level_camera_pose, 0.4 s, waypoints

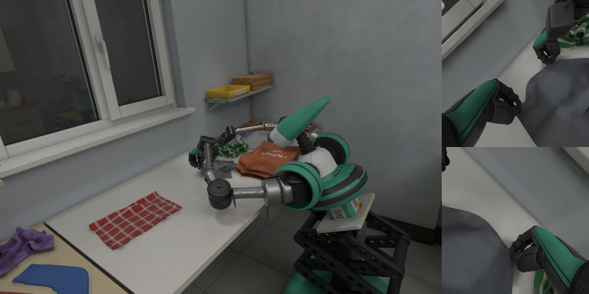R -110 649 1547, -12 99 6, -89 -14 44, 0, tips 17 46 121, 22 57 125, 4 55 125, -12 50 122, -28 53 109. L -172 598 1359, -10 99 13, 55 17 -82, 0, tips 17 -46 122, 22 -58 126, 4 -51 124, -13 -50 121, -28 -53 109. Base. Camera 1442, -3 35 94, 100 9 0
R472662637488599506411486544000t500500500i500500500m500500500r500500500l500500500 L457650590490599513555517418000t500500500i500500500m500500500r500500500l500500500 B500500500

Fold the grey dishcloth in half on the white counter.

R473657636486599507411485543000t501519490i498483493m500493496l500501500 L455647590488598514555519419000t502479489i498516494m500504498
